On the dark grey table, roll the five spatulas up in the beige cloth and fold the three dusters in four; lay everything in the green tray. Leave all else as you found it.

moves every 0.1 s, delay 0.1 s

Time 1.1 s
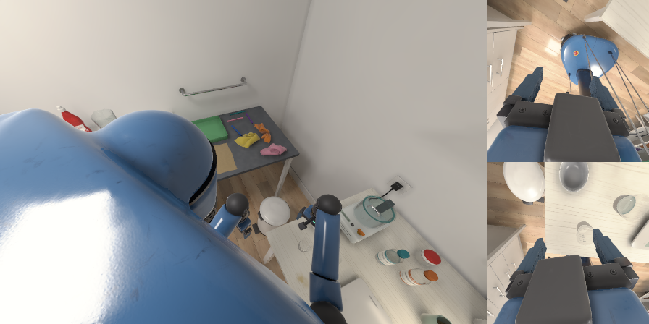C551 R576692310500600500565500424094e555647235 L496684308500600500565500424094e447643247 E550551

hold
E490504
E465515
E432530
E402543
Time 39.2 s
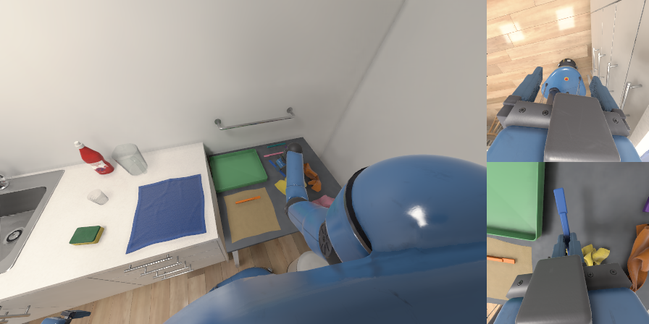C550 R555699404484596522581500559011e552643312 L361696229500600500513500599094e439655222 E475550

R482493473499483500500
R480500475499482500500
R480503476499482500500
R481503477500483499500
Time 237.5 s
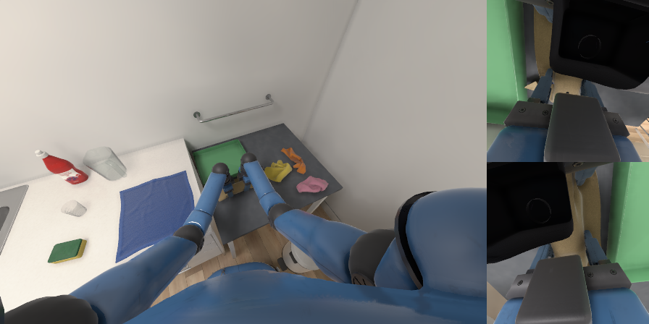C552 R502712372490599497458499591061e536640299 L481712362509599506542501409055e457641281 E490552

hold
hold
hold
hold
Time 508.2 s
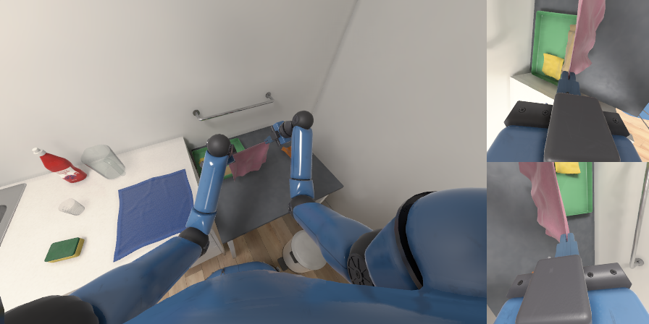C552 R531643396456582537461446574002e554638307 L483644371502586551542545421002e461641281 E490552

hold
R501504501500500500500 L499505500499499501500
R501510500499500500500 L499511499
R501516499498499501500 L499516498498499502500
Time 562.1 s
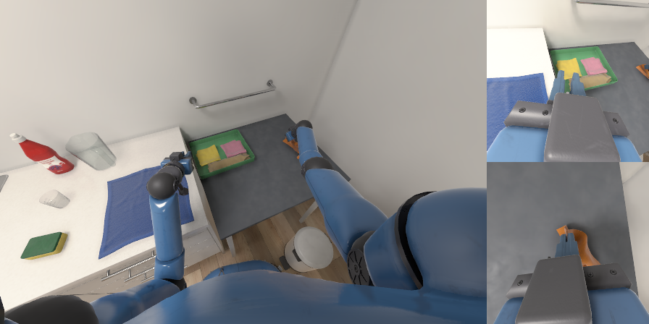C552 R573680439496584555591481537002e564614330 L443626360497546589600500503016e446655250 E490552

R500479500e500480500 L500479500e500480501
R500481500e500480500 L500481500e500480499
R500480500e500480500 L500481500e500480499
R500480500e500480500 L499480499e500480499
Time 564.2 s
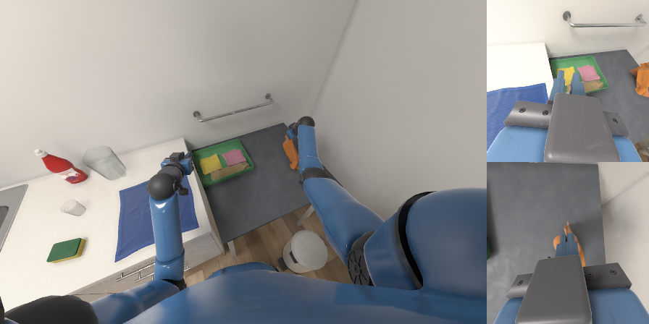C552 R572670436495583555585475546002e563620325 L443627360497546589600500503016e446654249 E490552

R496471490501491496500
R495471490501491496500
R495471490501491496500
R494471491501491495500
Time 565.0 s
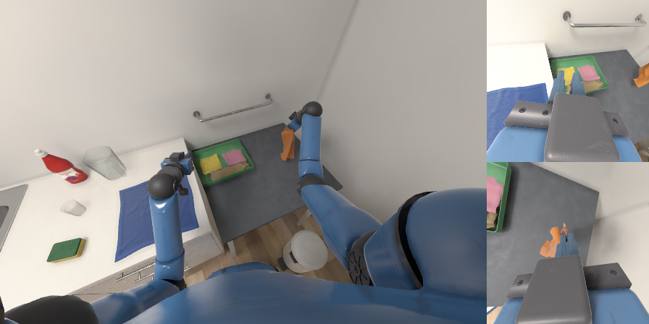C552 R565645427490582556564462567002e561626320 L443627360497546589600500503016e446654249 E490552

R483477492501488494500
R483476492502488494500
R482477492502488494500
R483477492501488494500
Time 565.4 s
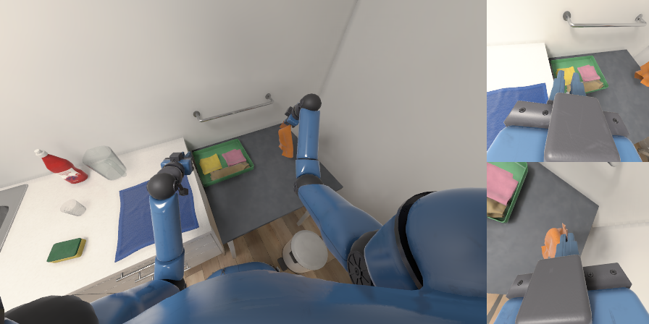C552 R557635423488582556547455576002e558626321 L443627360497546589600500503016e446654249 E490552

R483477492501488494500
R481479492501488494500
R477484492501488494500
R473488491502488495500
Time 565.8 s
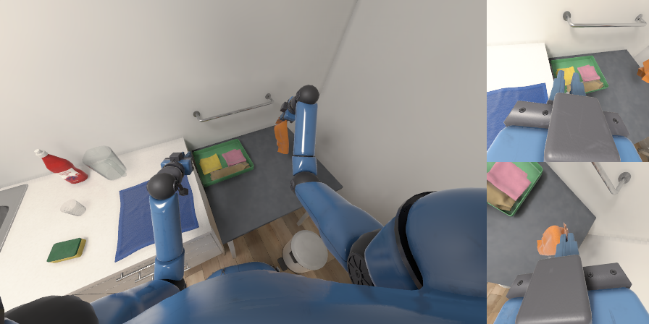C552 R549626420485582555528450582002e555624322 L443627360497546589600500503016e446654249 E490552

R471491491502488495500
R470492491501488494500
R471492492501489494500
R472492492501489494500
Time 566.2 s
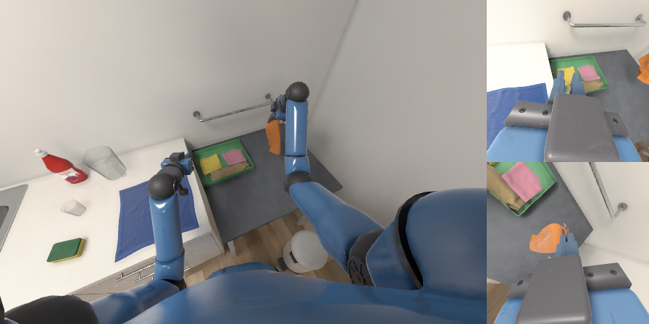C552 R536622416482582554508447584002e550624322 L443627360497546589600500503016e446654249 E490552

R477493493501490495500
R484495495501493497500
R492498497
R498499499500499500500
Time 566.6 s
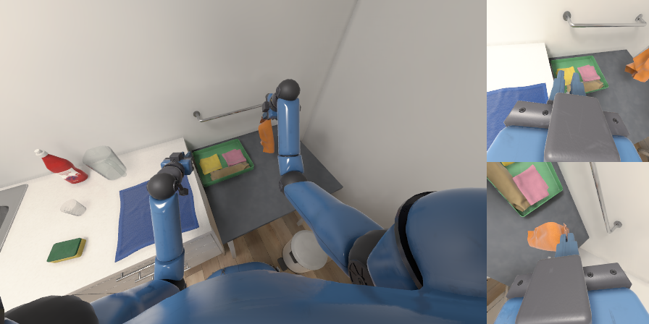C552 R527620414481583553494445584002e545623323 L443627360497546589600500503016e446654249 E490552

hold
hold
R500500500
hold
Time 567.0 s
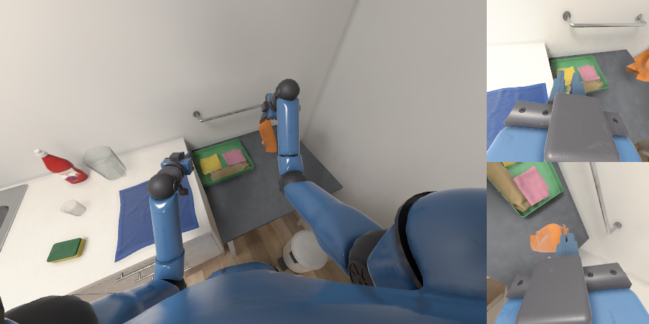C552 R527619413481583553494446584002e545623323 L443627360497546589600500503016e446654249 E490552

hold
hold
hold
hold
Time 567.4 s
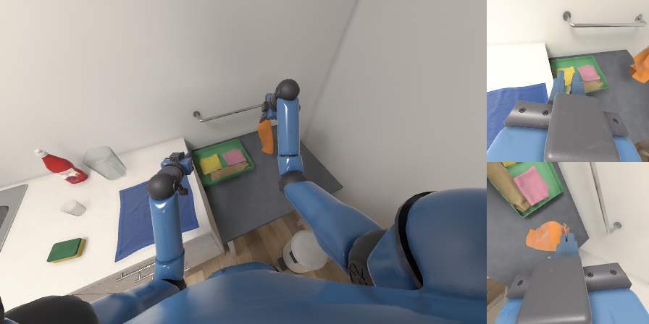C552 R527620414481583553494446584002e545623323 L443627360497546589600500503016e446654249 E490552

hold
hold
hold
hold
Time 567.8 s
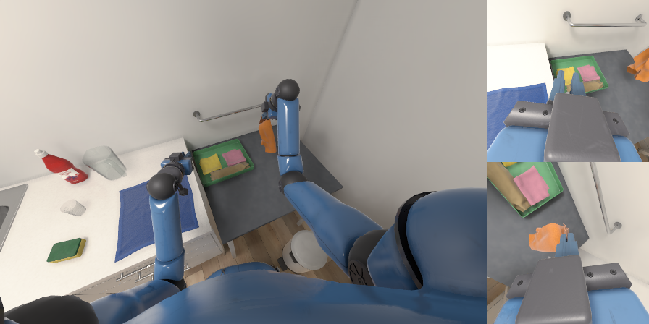C552 R527620414481583553494446584002e545623323 L443627360497546589600500503016e446654249 E490552

hold
hold
hold
hold
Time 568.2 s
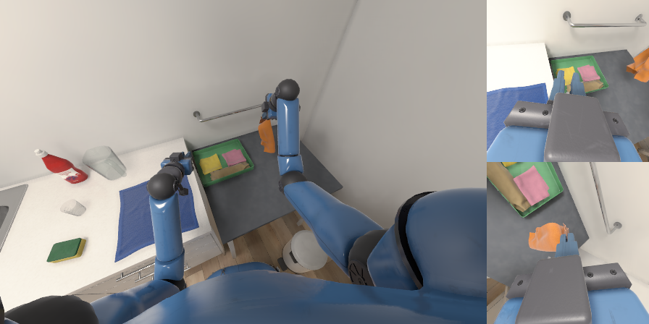C552 R527620414481583553494446584002e545623323 L443627360497546589600500503016e446654249 E490552

hold
hold
hold
hold
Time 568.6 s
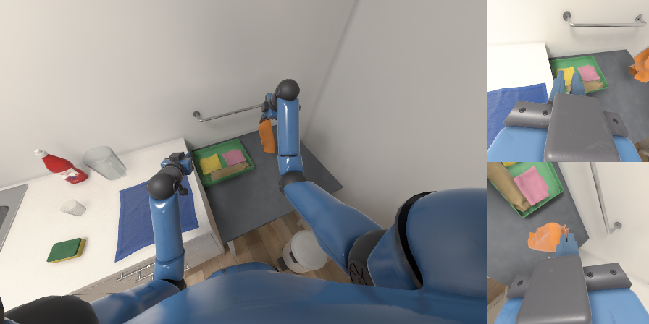C552 R527620414481583553494446584002e545623323 L443627360497546589600500503016e446654249 E490552

hold
hold
hold
hold
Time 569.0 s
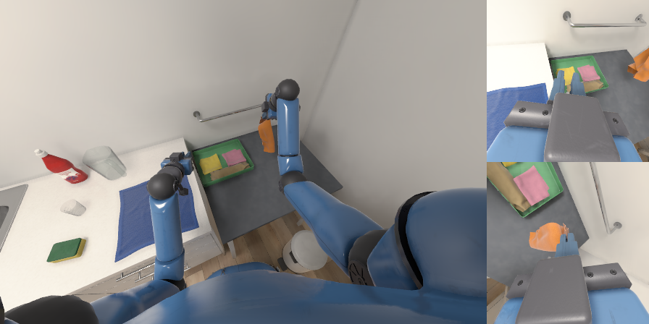C552 R527620414481583553494446584002e545623323 L443627360497546589600500503016e446654249 E490552

hold
hold
hold
hold
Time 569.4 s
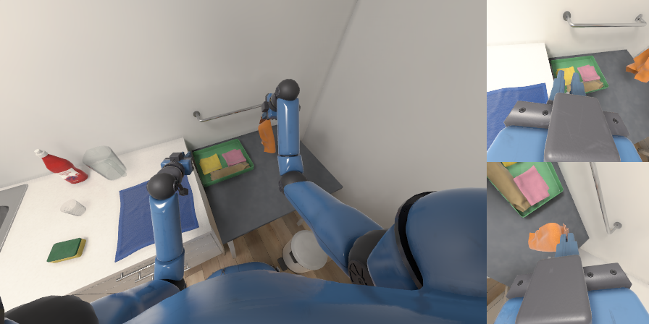C552 R527620414481583553494446584002e545623323 L443627360497546589600500503016e446654249 E490552

hold
hold
hold
hold
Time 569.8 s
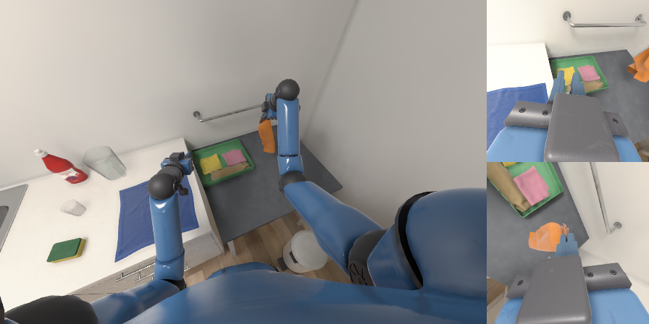C552 R527620414481583553494446584002e545623323 L443627360497546589600500503016e446654249 E490552

hold
hold
hold
hold
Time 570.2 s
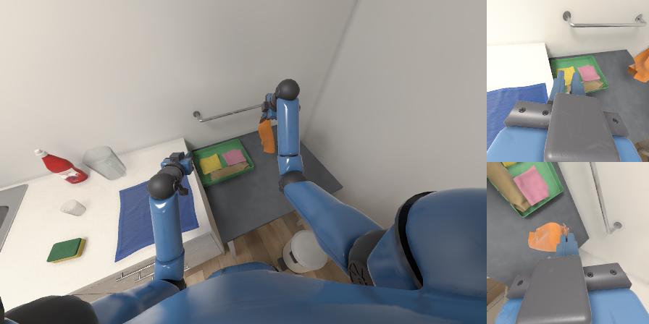C552 R527620414481583553494446584002e545623323 L443627360497546589600500503016e446654249 E490552

hold
hold
hold
hold
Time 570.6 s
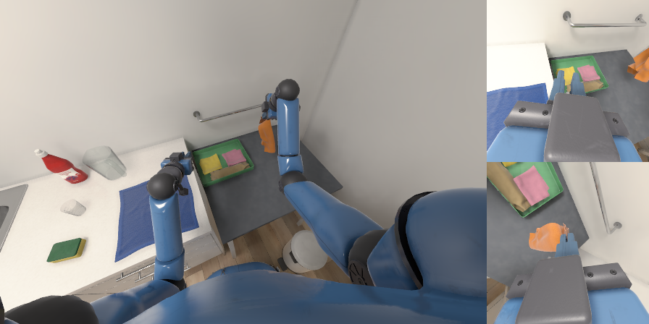C552 R527620414481583553494446584002e545623323 L443627360497546589600500503016e446654249 E490552

hold
hold
R499499498501497499500 L503501501501502499512
R499499497502495498500 L506503503501505499500
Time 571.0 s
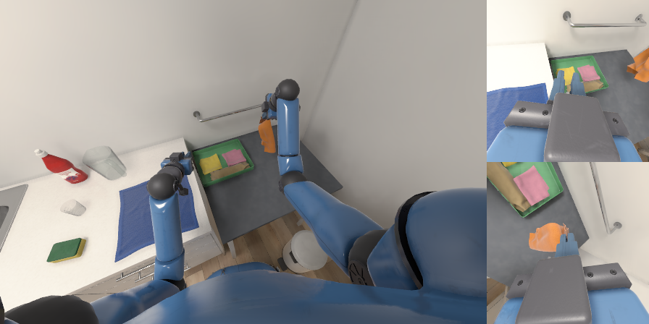C552 R527619413481583553494445584002e545623323 L443627360497546589600500503016e446654249 E490552

R499499496503493497500 L509505506502508499500
R498498495504491496500 L512506508503510498500
R497497494504490496500 L513506508503510498500
R497498493504489496500 L512506508503510498500
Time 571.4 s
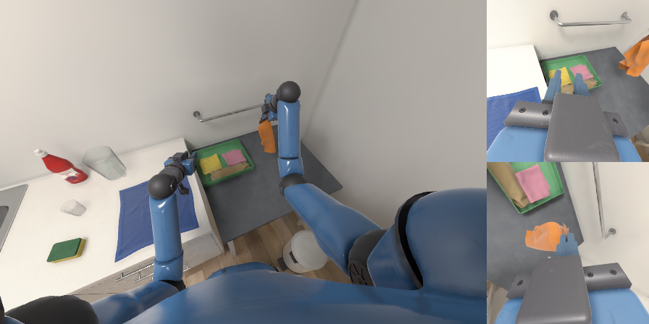C552 R526619412478581554481442579002e545625321 L448629363510543590600498490028e445654248 E490552

R497498493504489496500 L512507508503511498500
R497498494505490496500 L513507508503511498500
R498498494505490496500 L513506508503510498500
R498498494504489496500 L512506508503510498500
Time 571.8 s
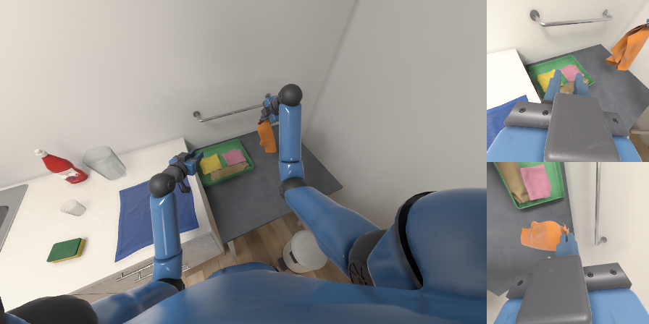C552 R525618409475579556465438571002e545627319 L453632367525539589597496474028e445654248 E490552

R497498494504489496500 L512506508503511498500
R497498494504490496500 L513506508503511498500
R498498494504490496500 L513506507503510498500
R498498493504490496500 L512506507503510498500
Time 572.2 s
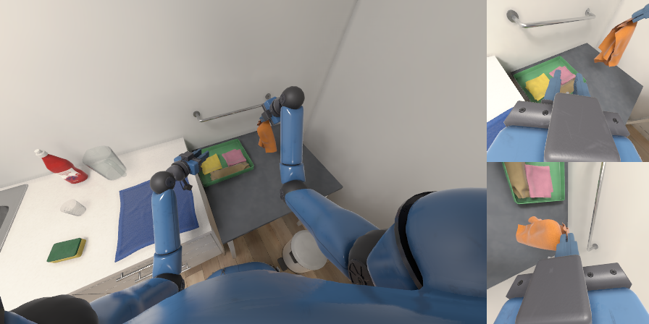C552 R524617406470577556451437560002e546629317 L459635371540534585591494459028e444653251 E490552

R497498493504490496500 L512507507503510498500
R497498494504489496500 L512507507503510498500
R497498494504489496500 L512506507503511498500
R498498494504490496500 L512506507503511498500
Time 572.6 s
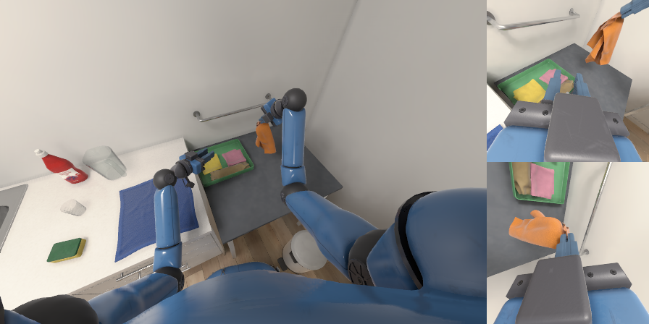C552 R523617403466576556438437547002e547630316 L464638374554528579583494445028e443653254 E490552

R497498493504490496500 L513506507503510498500
R497499493504490496500 L513507506503510498500
R497499493505489496500 L512506506503511499500
R497498493504489496500 L511506506502511499500
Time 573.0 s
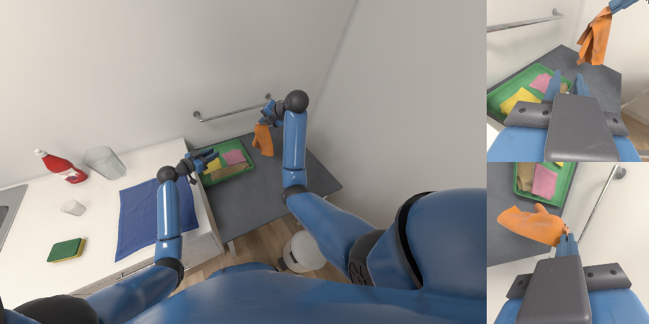C552 R521616400462574555428439532002e547632315 L470641377567523570573494432028e442651259 E490552

R498498493504490496500 L512506507502510498500
R498498494504490497500 L512507507503510498500
R497498494504490497500 L512507506503510498500
R497498493504489496500 L512506506503510498500
